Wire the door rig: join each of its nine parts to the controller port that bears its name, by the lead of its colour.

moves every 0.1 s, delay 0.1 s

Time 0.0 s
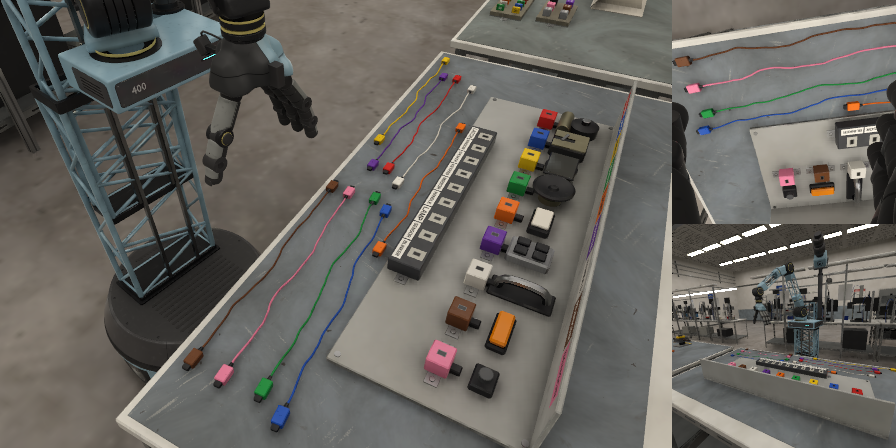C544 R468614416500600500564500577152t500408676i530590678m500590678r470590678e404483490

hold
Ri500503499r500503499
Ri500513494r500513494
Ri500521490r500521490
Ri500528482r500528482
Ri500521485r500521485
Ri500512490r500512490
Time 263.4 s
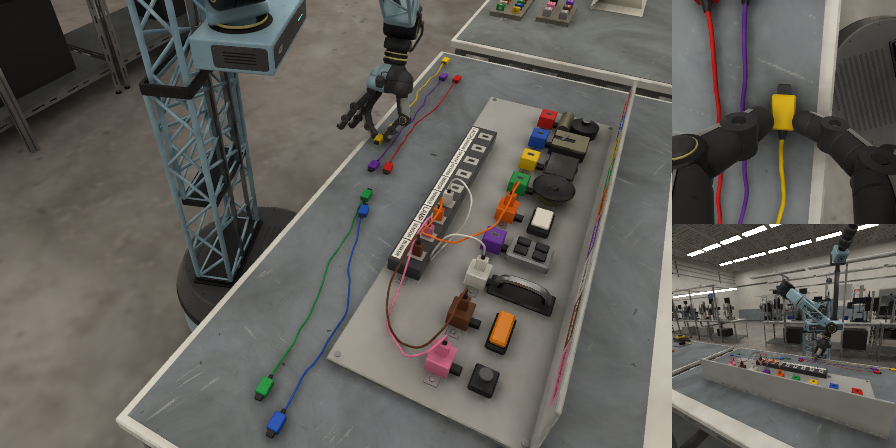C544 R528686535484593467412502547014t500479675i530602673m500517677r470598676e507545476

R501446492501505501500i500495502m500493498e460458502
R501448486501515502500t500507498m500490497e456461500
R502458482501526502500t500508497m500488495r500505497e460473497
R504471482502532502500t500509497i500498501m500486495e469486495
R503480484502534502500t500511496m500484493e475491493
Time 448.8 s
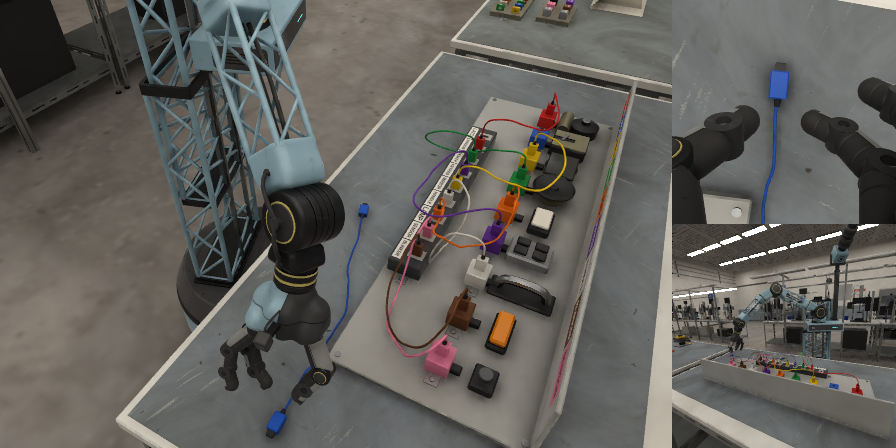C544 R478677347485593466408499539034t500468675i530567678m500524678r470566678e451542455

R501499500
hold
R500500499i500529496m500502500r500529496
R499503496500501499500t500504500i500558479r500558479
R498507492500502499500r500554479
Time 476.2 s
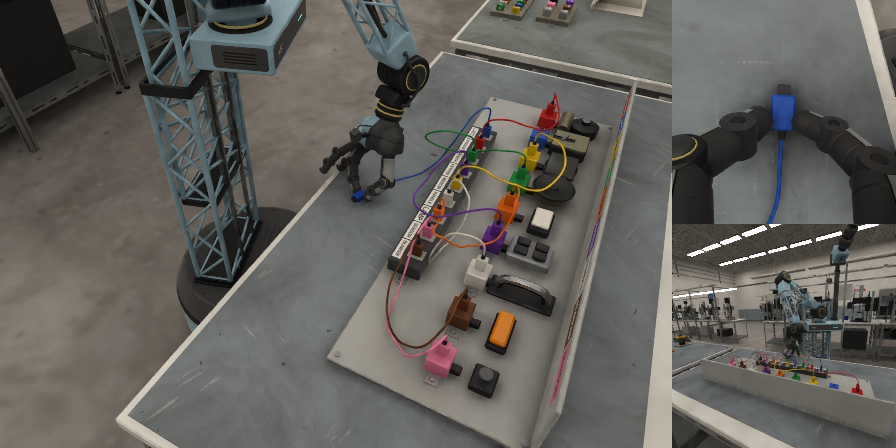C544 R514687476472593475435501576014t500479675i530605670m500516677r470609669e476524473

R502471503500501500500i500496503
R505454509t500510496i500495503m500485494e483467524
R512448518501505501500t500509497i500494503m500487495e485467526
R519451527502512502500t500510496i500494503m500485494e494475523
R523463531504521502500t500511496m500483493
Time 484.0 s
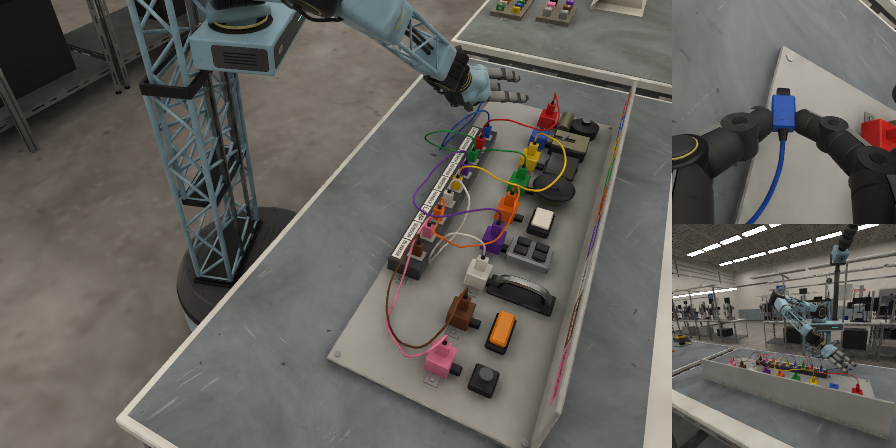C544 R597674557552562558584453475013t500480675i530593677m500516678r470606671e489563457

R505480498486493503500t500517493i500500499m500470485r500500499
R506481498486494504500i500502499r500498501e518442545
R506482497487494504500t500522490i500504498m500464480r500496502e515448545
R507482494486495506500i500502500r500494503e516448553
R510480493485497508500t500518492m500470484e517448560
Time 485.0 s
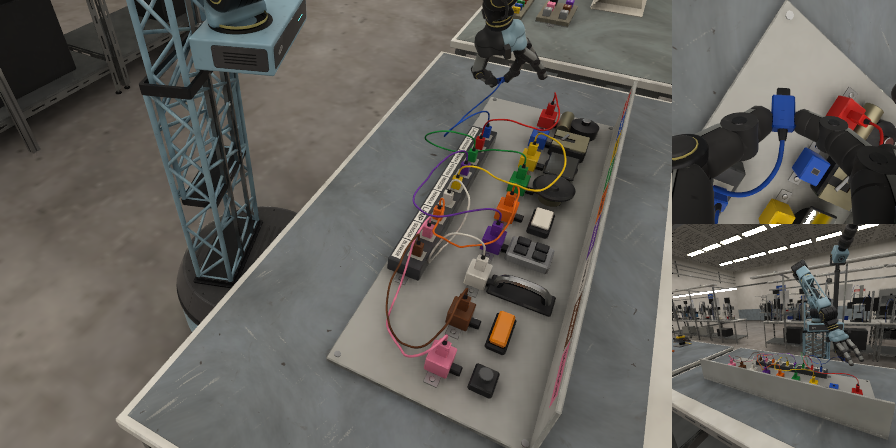C544 R605656551529592528595469506013t500480675i530593677m500516677r470596676e505512505

R522484481480512514500e526497541
R524487480478515513500e530507534
R524491480477516512500e533516527
R523496480477516510500e537521527
R522500481477516508500e538522535
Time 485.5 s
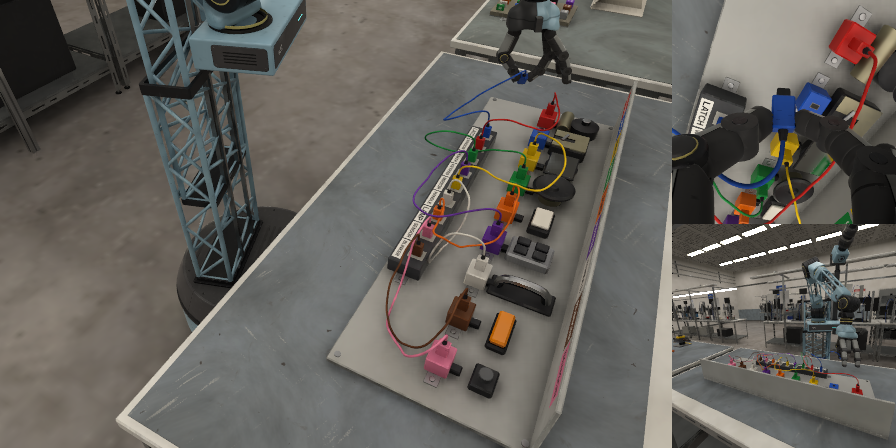C544 R616648540506599488599493489012t500481675i530594676m500516677r470594676e518512523

R521503483476516506500e539525541
R521512483475515505500
R523524480475515504500
R520537481480512504500
R514545487488506504500
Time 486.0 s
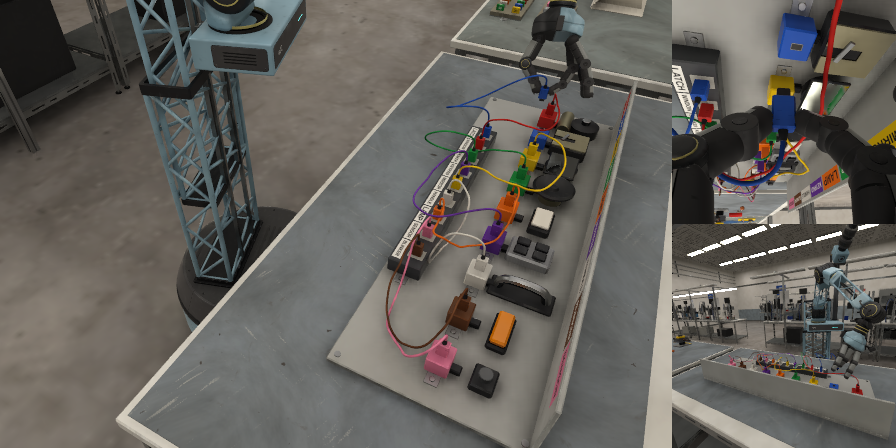C544 R627653529488586451593493465012t500481675i530594676m500516677r470594676e538527541

R506542492495502503500
R501532496498500502500t500536480m500448463
R500519499
Rt500531484i500498501m500453470r500498501
R499502500500500500500t500526487i500493503m500459476r500493503
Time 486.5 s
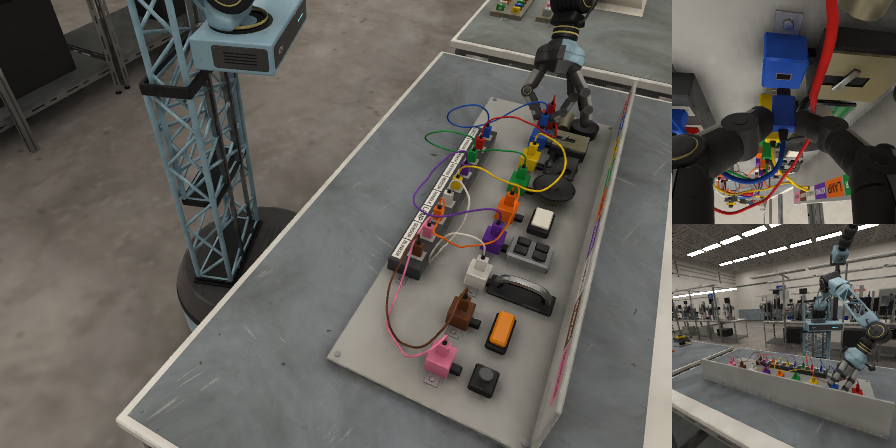C544 R630668526483582445592494462012t500481675i530594676m500516677r470594676e549544547

R499501499t500521490i500491503m500466482r500492503e500502495
Rt500517493i500495502m500473487r500495502e500502495
Ri500501499r500501499
Ri500505498r500505498
hold
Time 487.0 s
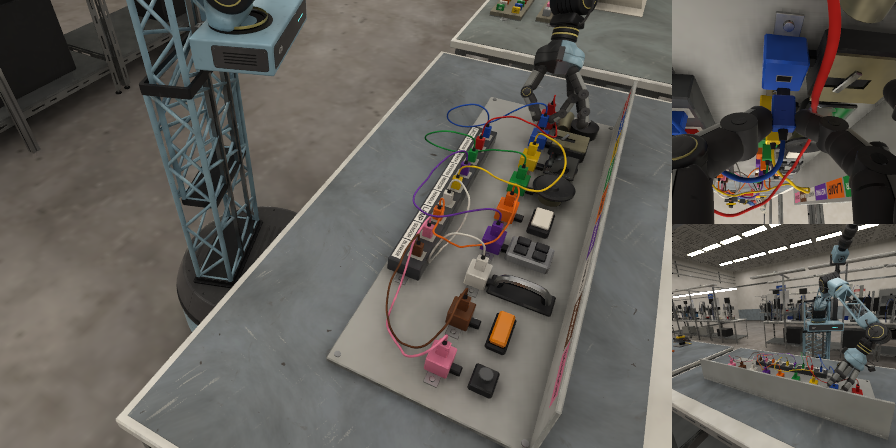C544 R630669526483582445592494462013t500480675i530588678m500517678r470588679e549545546

R500501500500501501500i500505499r500504498
R501503500499502502500
R502504500498503503500
R502504501498504503500
R501503500499503503500
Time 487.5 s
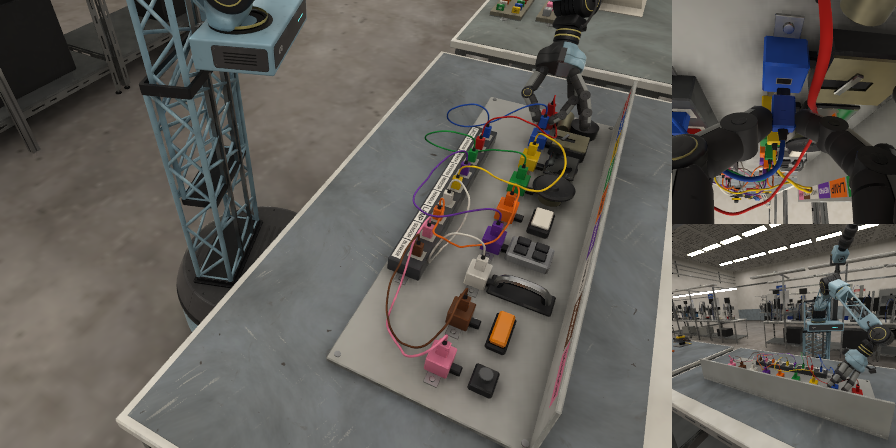C544 R630670526478580445591496459013t500480675i530594677m500517678r470593676e551547547

R501502500
R500503500
R500504501499500500500
R500504500
R500504500
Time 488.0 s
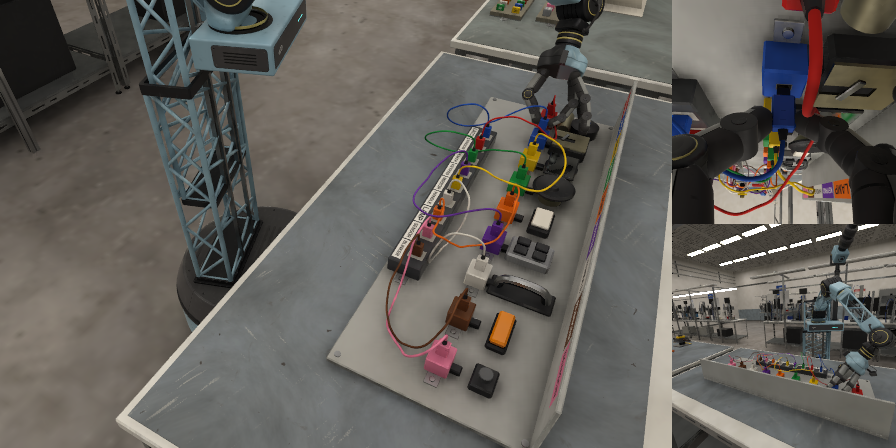C544 R630671526476579444590498457013t500480675i530594677m500517678r470593676e553551548

R500503499
R500504500
Rt500521491i500500499m500467483r500501500
Rt500525489m500462479
R499502499t500528486m500458474r500501500
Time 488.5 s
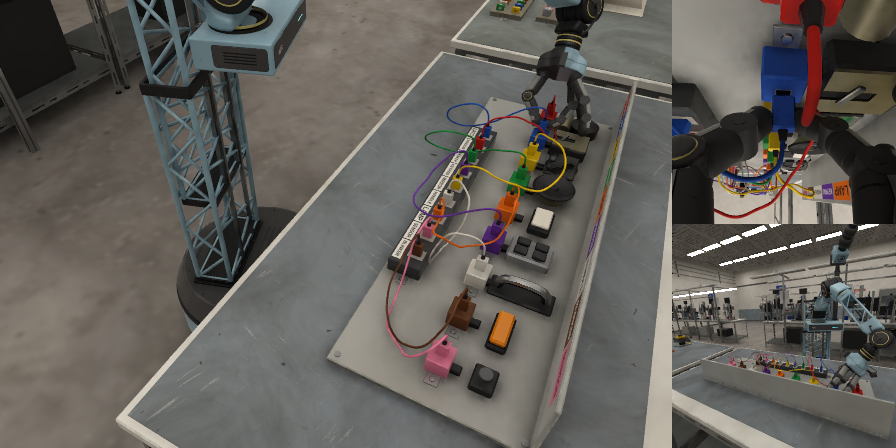C544 R631673526476579444590497457013t500480675i530594677m500516677r470593676e553552548

Rt500532484m500453470
Rt500536479i500501500m500447462
R500504499
R499507499t500536480
R499509499m500447463
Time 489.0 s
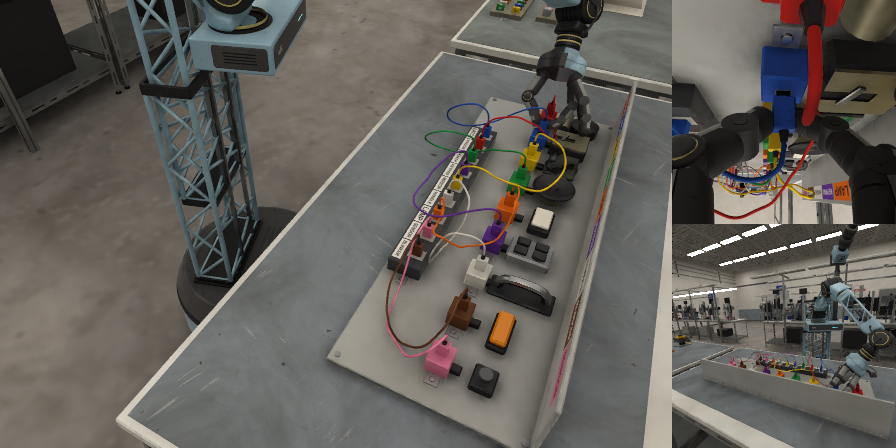C544 R631673526476579444590497457012t500481674i530595676m500517677r470595676e553552548

R499510499
R499511499
R499511499
R499511499501500501500
R500509499
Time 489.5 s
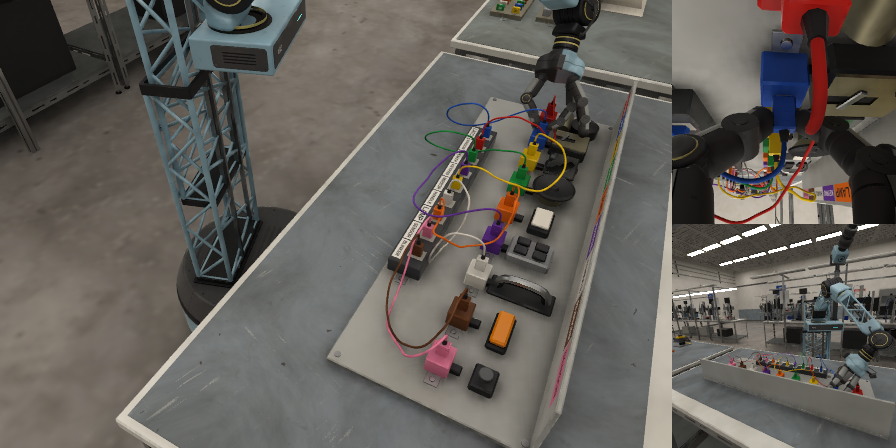C544 R630674526477579443590495457012t500481674i530596676m500517677r470595676e553553549

R500506499
R500503499
R500502499
hold
hold
Rt500492499i500495501m500493495r500494501
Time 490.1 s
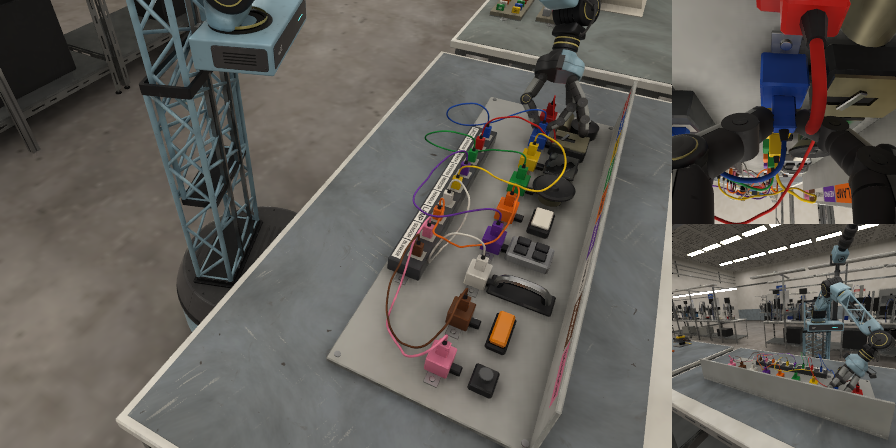C544 R630674526477580444590495457012t500481674i530596676m500517677r470595676e553552548

Rt500478499m500510499r500482506
Rm500510498r500476507
Rt500477498m500511498r500476506
Rt500498500m500507501r500479504
Rt500507501i500495501m500501502r500484501
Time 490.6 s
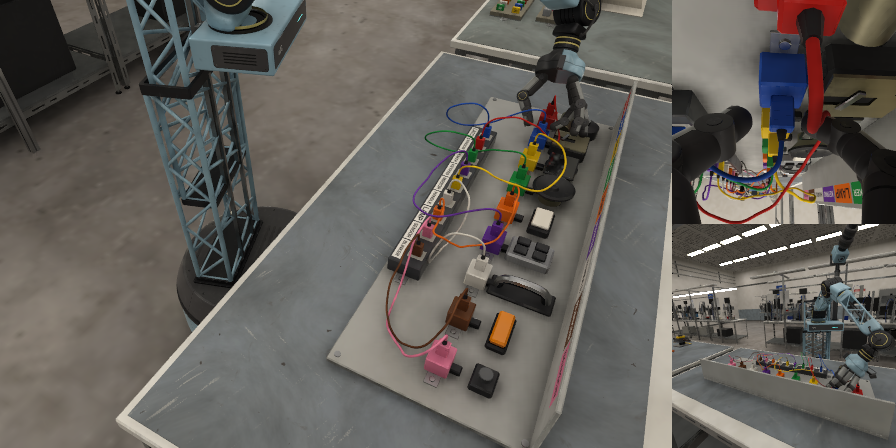C544 R631674526477580444590495457043t500459673i530596675m500526675r470569683e553552548

Rt500512502m500498503r500488500
Rt500509501r500491499
Rt500506500r500491499
Rt500503500r500492498
Ri500495501m500499500r500492498
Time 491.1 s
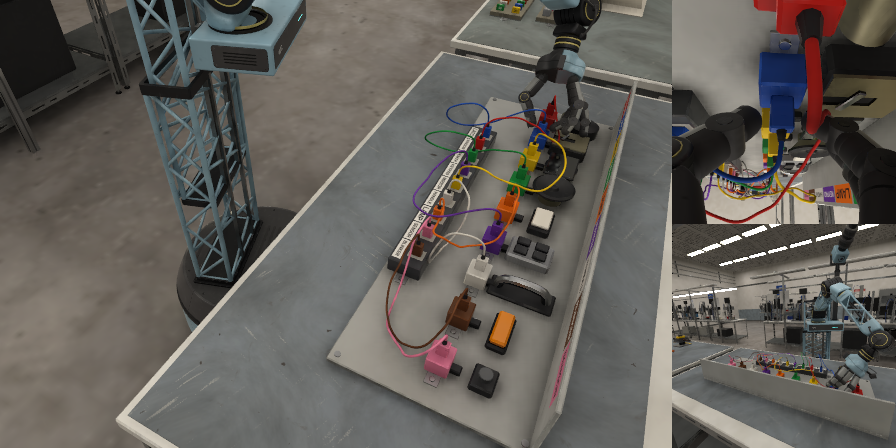C544 R631674526477580444590496457032t500469674i530596674m500525678r470553683e553552548

Rr500493498
R499502500501500502500r500493497
R499499500503500502500r500493497
R499496500505501501500i500495501
R499492500507502501500i500495501
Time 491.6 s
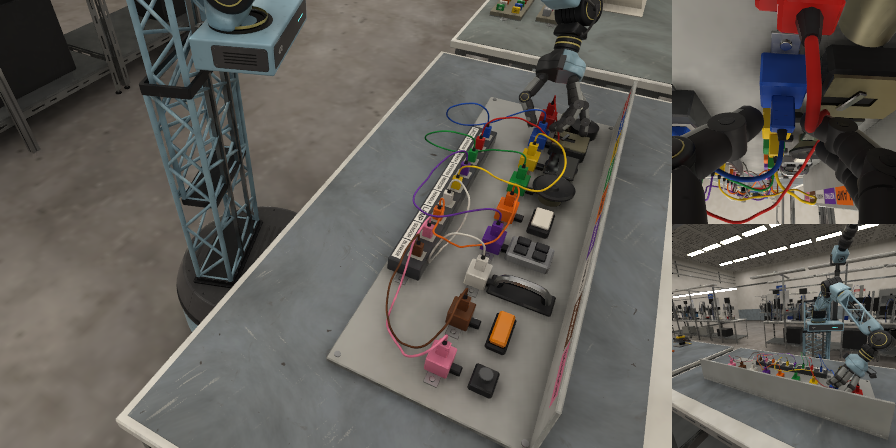C544 R631674526476581446590497456030t500471674i530595673m500524678r470540679e553552548

R500490500509503500500
R500490500508503500500t500498501
R500493499506502500500t500497501
hold
R500499500
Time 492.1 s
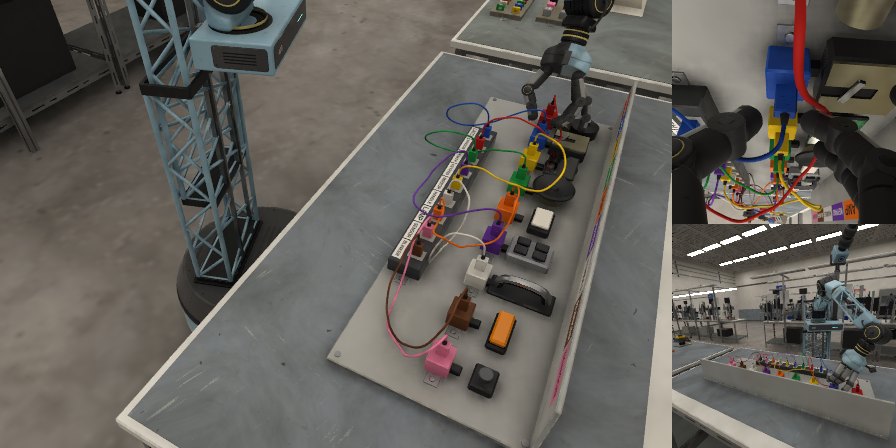C544 R631670527475586457588502453031t500469675i530590674m500524678r470539678e551549542

Rm500501500
hold
Rt500510500m500488500
Rt500519500m500485498
Rm500485498
Rm500487497
Rt500506500m500483495
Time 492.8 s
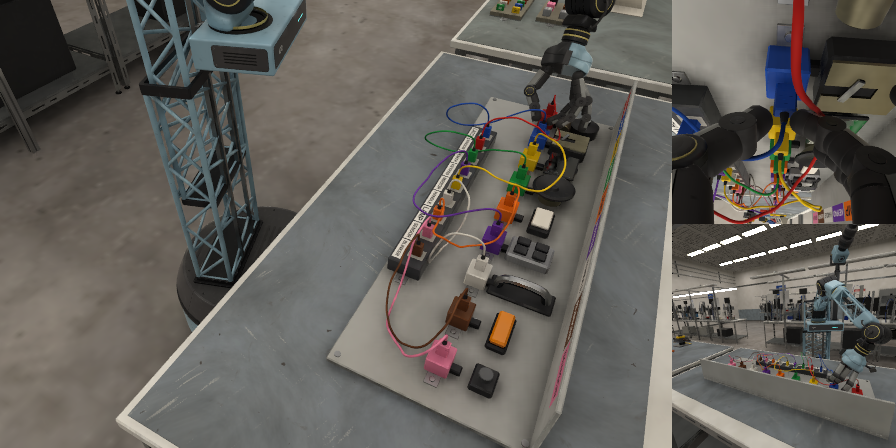C544 R631670526475586457588502453009t500481676i530590674m500514677r470539678e550549541

Rt500503500m500483494
R499501500500500500500t500505500m500481492
Rt500508499m500479489
Rt500511498
R498502501t500513496
Rt500514495
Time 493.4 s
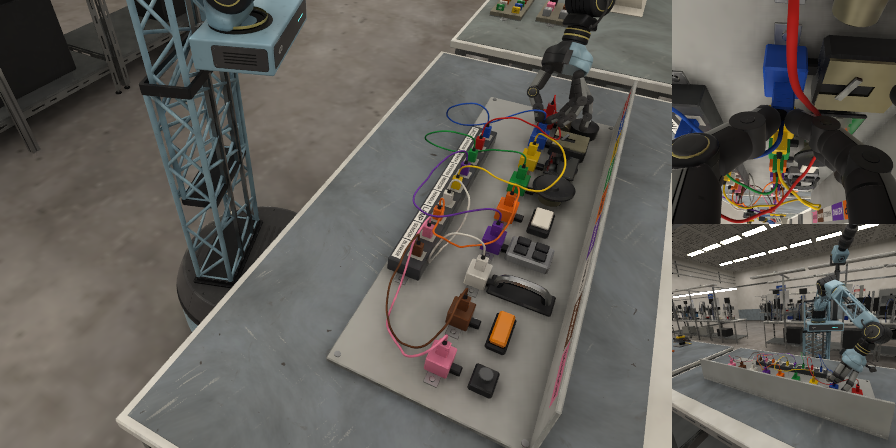C544 R631669526475586456588502453002t500485677i530590674m500511678r470539678e550549542

Rt500514493
hold
hold
R499505500
R499507500
R498509500
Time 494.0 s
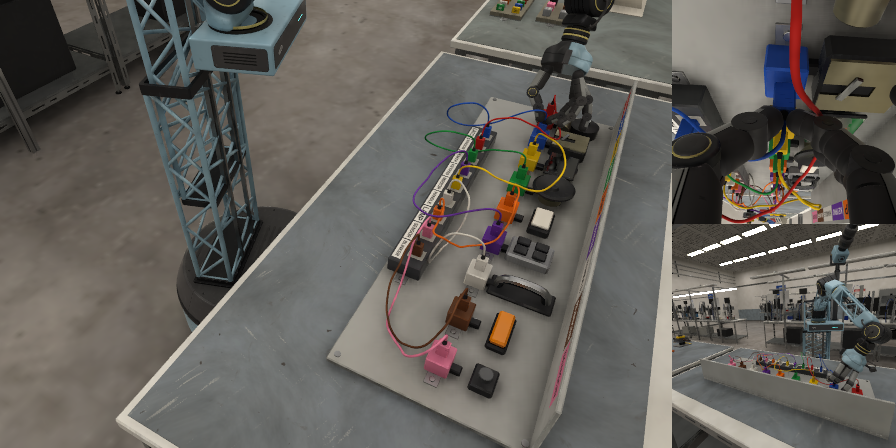C544 R631670526475586456588501453002t500487676i530590674m500512678r470539678e550549542

R498512499
R498514499t500500499m500490496
R498515499m500485494
R498516499t500501499m500481492
R498516500t500504500m500482493
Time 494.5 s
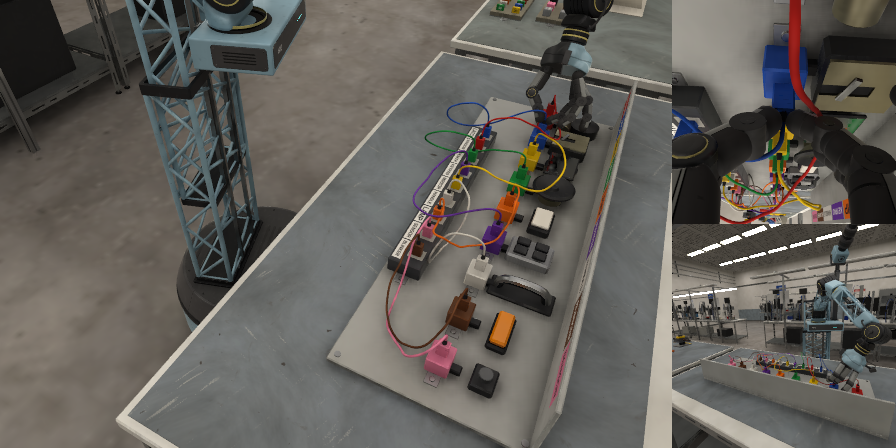C544 R631670526476586456588500453002t500486676i530590674m500511676r470539678e551549542

Rt500506500
Rt500509500m500483494
R497511500e501505494
R497507500
R498507499
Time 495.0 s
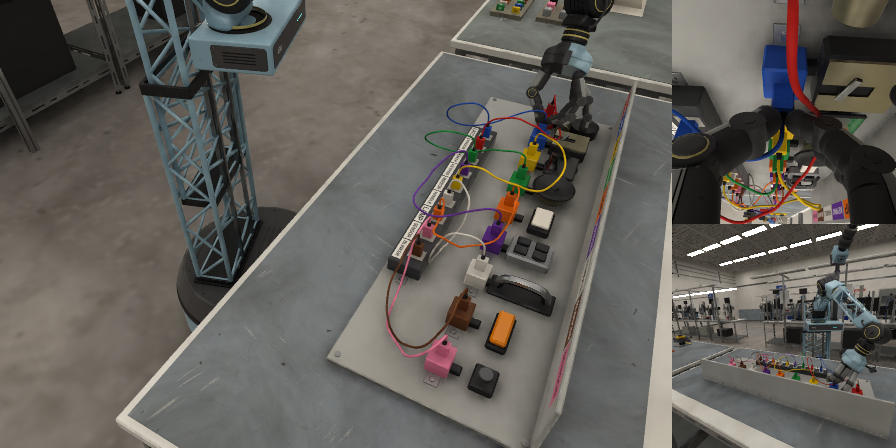C544 R631670526475586456588501453002t500486677i530590674m500512677r470539678e551550542

R498507499
hold
hold
Rt500480499m500511499
Rt500483497m500510498
Rt500486495
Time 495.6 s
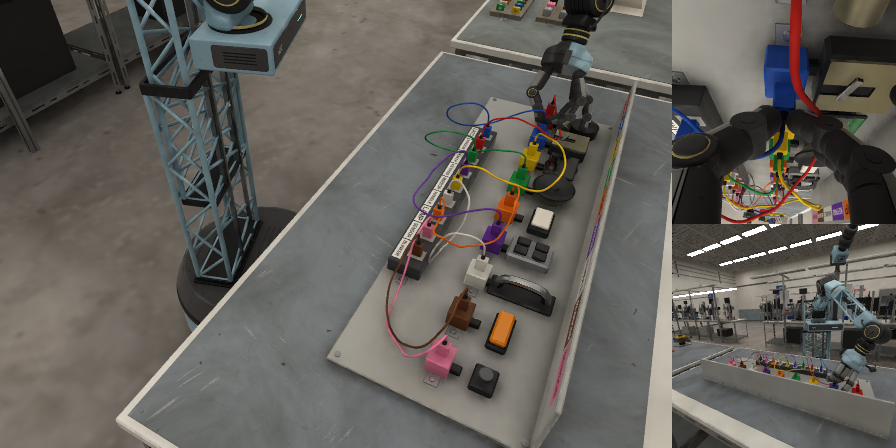C544 R631670526475586456588501453008t500482677i530590674m500513676r470539678e550549541

Rt500487498m500513500
Rt500496501m500514501
Rt500500503m500506502
Rt500504502m500500502
Rm500495502
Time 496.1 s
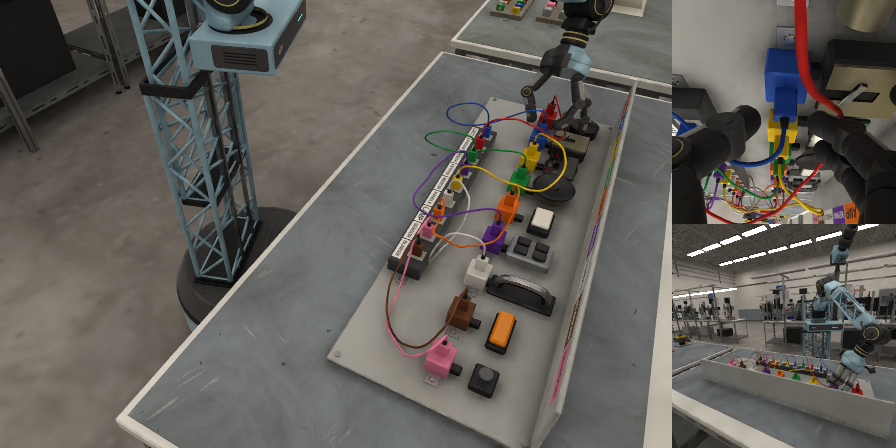C544 R630671526475586457588502453037t500469676i530590674m500530677r470539678e551550541

Rt500503500
hold
Rm500499500
hold
R500499501
R503491505
R506480511
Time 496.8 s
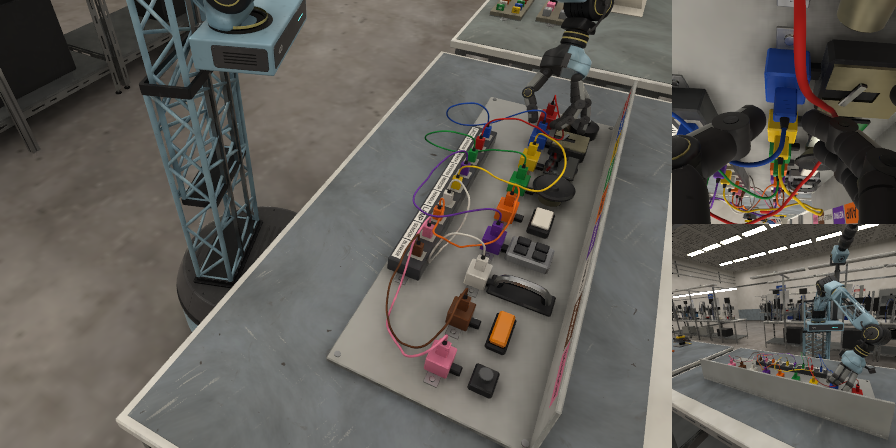C544 R630671526475586457588502453029t500473676i530590674m500525678r470539678e551550541

R510465520
R509454524501499500500
R498448516502495499500e484467503
R481451504503492499500e472453491
R466463486503489499500e463447480
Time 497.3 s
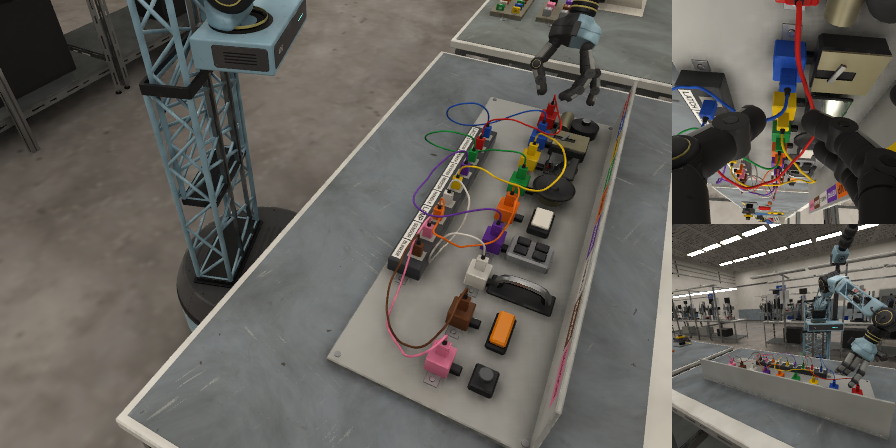C544 R634656534475587457589502454029t500473676i530590674m500525678r470539678e547541545

R458476474504486500500
R453486465505483500500
R449488462506480499500
R446489460505478498500
R446490461504478498500e440458477
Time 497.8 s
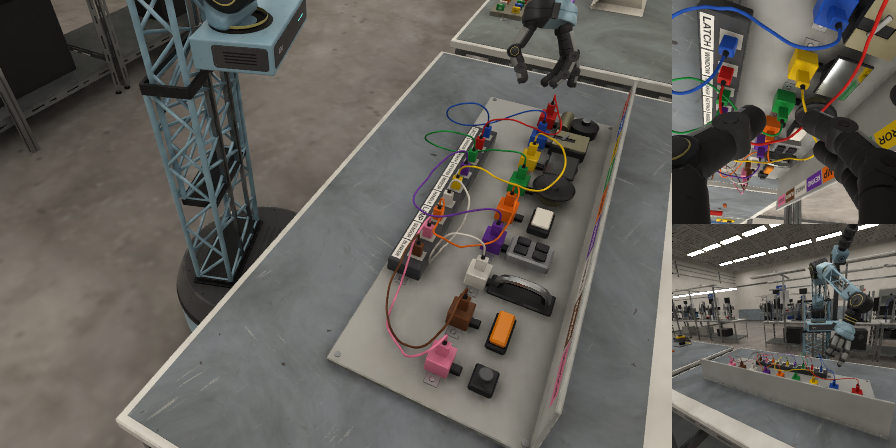C544 R615641524488590458597503478029t500473676i530591674m500525678r470539678e524514533

R448491461503478498500e441463481
R448492460502478499500e441466486
R448491460501478498500e442469492
R449492462500479498500e444472499
R451492463500480498500e449475506
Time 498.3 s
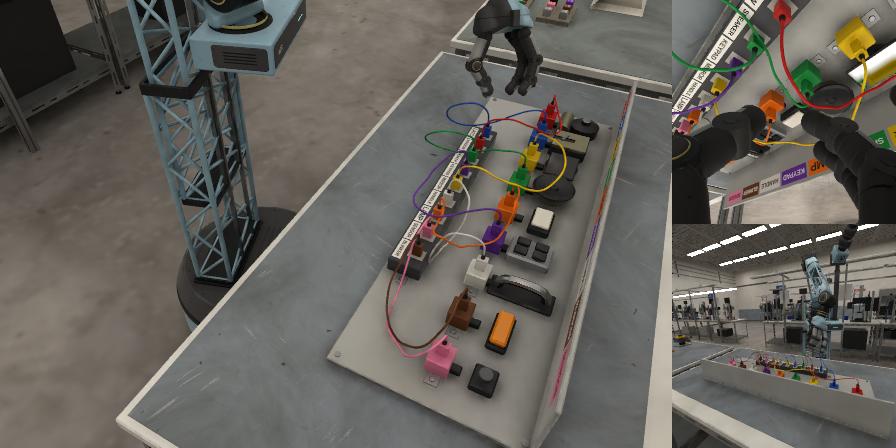C544 R586636502510592462597498522029t500473676i530591674m500525678r470539678e493494525

R454493465499481498500e453479507
R457493467498482498500
R460494470497483498500
R464494473497485498500
R467495475497486498500
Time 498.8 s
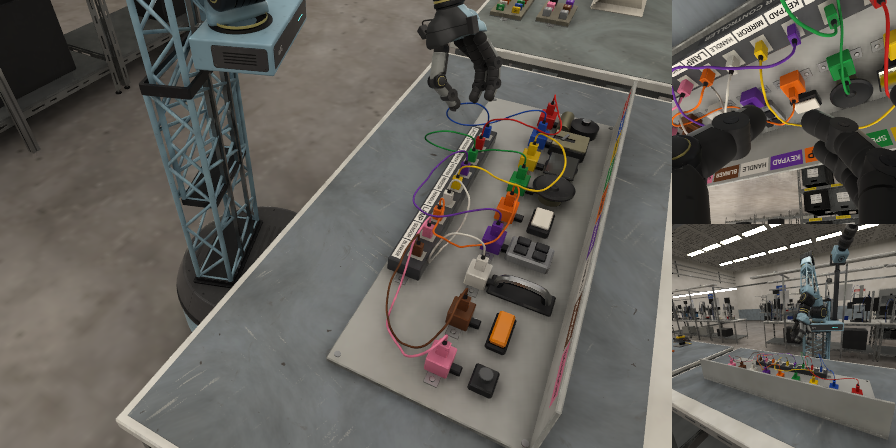C544 R563632484527590466584495554029t500473676i530591674m500525678r470539678e470484529

R471495478498489498500
R476496481498490498500
R478497483498491498500
R479497484497491499500e485497501
R479497484497492499500e485497500
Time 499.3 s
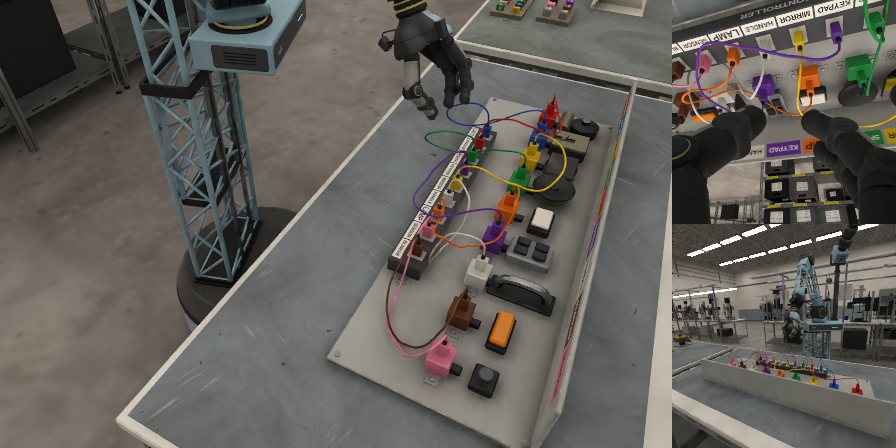C544 R549630474537588469571495571029t500473676i530591674m500525678r470539678e457481530

R483498487498494499500e486499498
R485499488498495499500
R486499489498495499500
R485499490498495499500
R485498489499495499500
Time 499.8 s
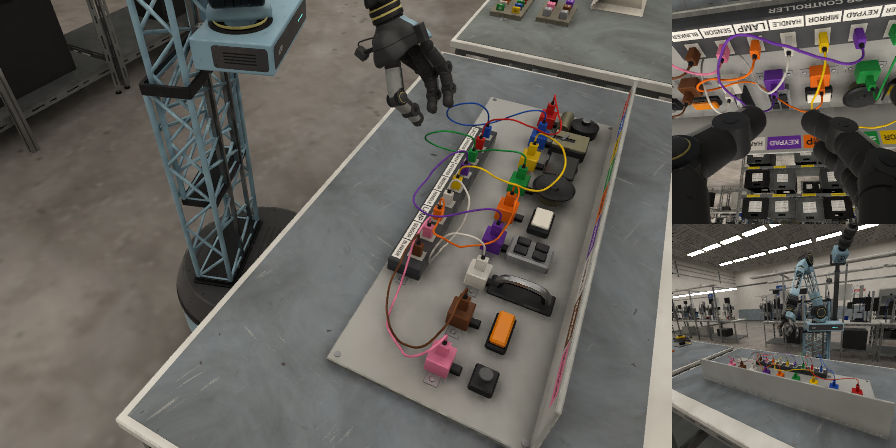C544 R541629467542586470562497579029t500473676i530591674m500525678r470539678e450481528

R486498489499495499500
R485498488498495499500
R483499487498495498500e477503488
R482499486498496499500e475504488
R482499485499496499500e472506487
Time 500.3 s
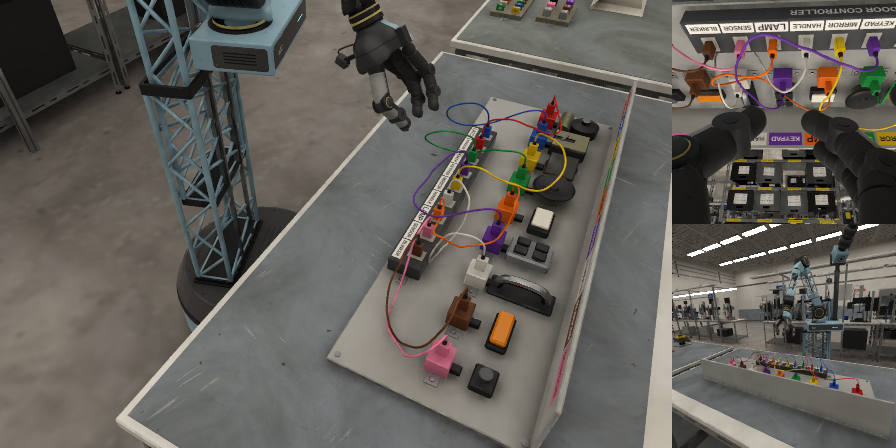C544 R533628461546584471555498584029t500473676i530591674m500525678r470539678e438482522

R481499485499496499500e470507487
R480498485499496499500e468508486
R481498486498497499500e471508489
R488499490e481506493
R493500494e488504496
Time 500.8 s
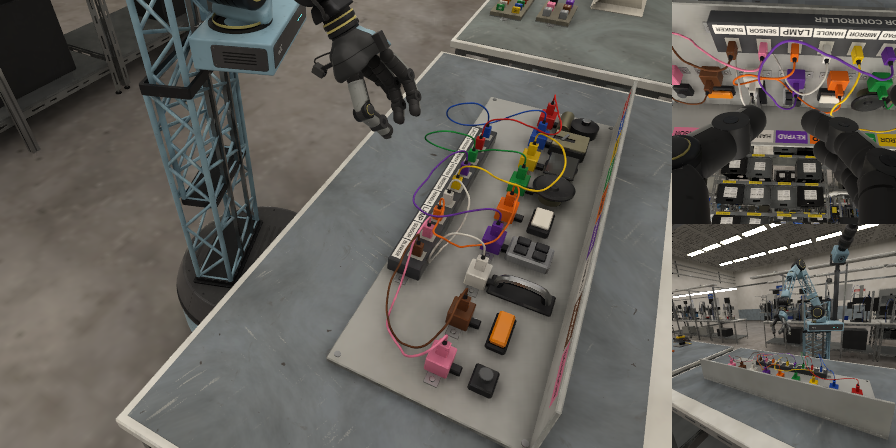C544 R523627454549582472549500587029t500473676i530591674m500525678r470539678e423486516

R493500495e491503497
R492500494e491503498
R493499494500499500500e492502498
R493500495e494501499
R493500495e497500501
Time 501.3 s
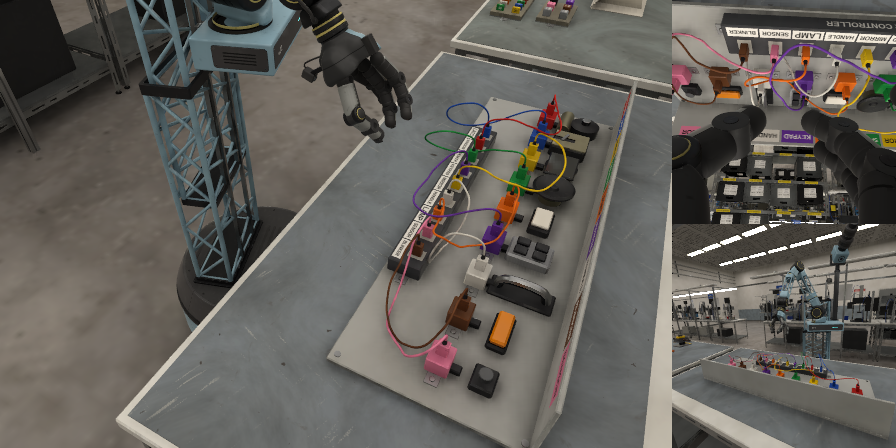C544 R520627451550582472549500587029t500473676i530591674m500525678r470539678e418487514

R492501495e499499502
R492500495e501498503
R492500494e502498504
R492499493500499500500e502498504
R491499493e502498504
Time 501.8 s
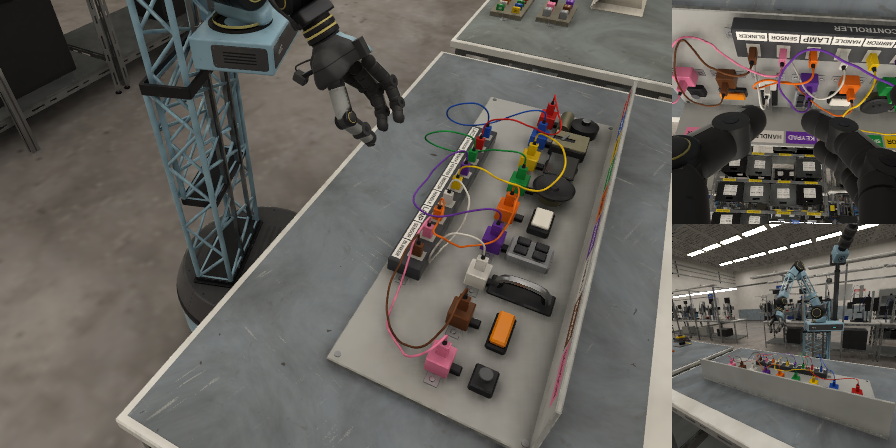C544 R516627448550582472548500588029t500473676i530591674m500525678r470539678e417487515

R490499492e502497504
R492500493e502498503
R496500497e501499502
Re501499501
hold
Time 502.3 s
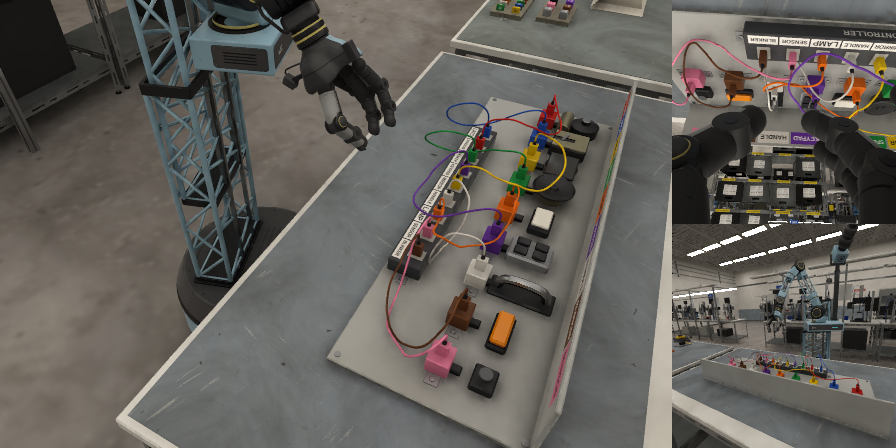C544 R512627444550582473547500588029t500473676i530591674m500525678r470539678e418486517

R500500500
Ri500505499r500506501
R503500505499499501500t500499500i500531486m500501500r500575487
R508500514499497502500r500583480
R517499529498494504500r500563482
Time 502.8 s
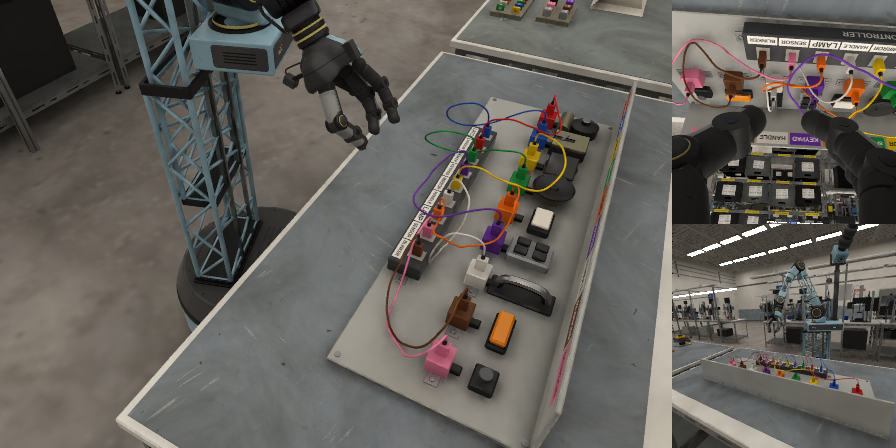C544 R512627445550582473547500588029t500473676i530599672m500525678r470554681e418486517

R525499544497490507500i500510492r500523487
R525499543497491508500r500511491
R518500530498496506500
R510500517499499504500
R507500514500500503500
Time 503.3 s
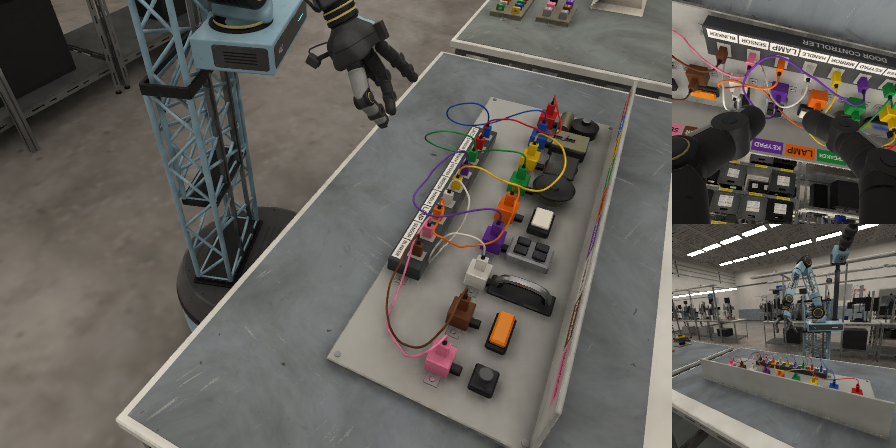C544 R522627463544586474536509593030t500472676i530624657m500526678r470623658e433480529

R508499515500500503500
R509499516500501503500e515496516
R508500515500501503500e514497515
R508500514499501503500e515497515
R509500514e514497514
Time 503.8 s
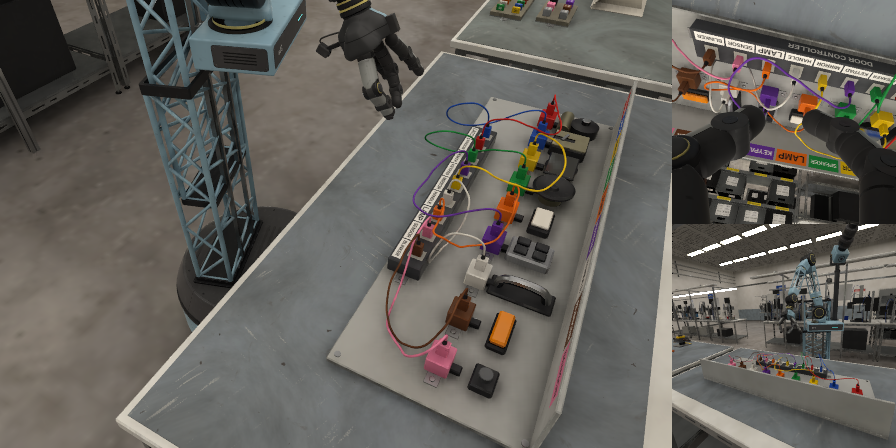C544 R526627470539588474537511592030t500472676i530625657m500526678r470625657e442478537

R508499513499501502500e512498514
R506499512500502501500
R506500512500503501500
R507500512500503501500
R508500513500503501500
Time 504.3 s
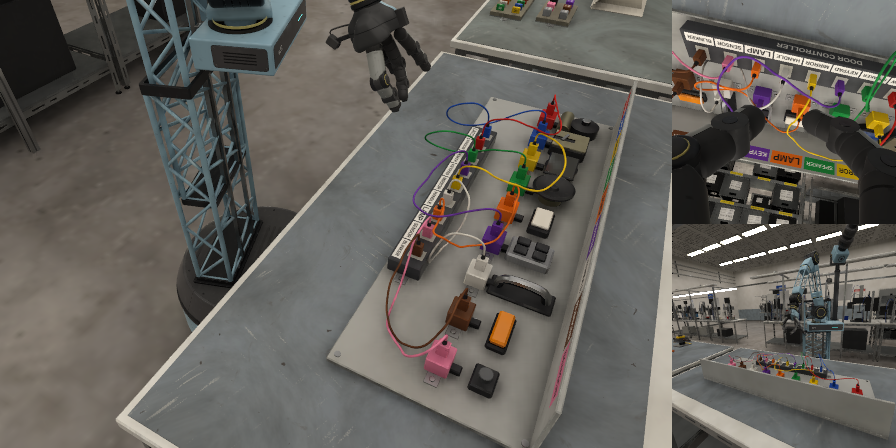C544 R529627476537589472539513591030t500472676i530625657m500526678r470625657e447477544

R508500514
R507500513500502501500
R506499512499503501500
R508499513499503500500
R510499517499503499500e503499508
